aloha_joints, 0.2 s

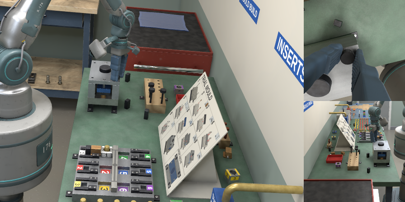R joints -52 25 116 -3 43 -108, 319 355 155, -2 -9 -100, -30 -95 9, 23. Torso joints 276. Base. Camera 658 -1260 967, -10 87 -48, 98 17 11
[-0.909, 0.445, 2.022, -0.055, 0.754, -1.883, 0.26, 0.276, 0.000, 0.000, 0.000]

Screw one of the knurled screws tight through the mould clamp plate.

[-0.894, 0.449, 2.013, 0.023, 0.766, -1.434, 0.00, 0.276, 0.000, 0.000, 0.000]
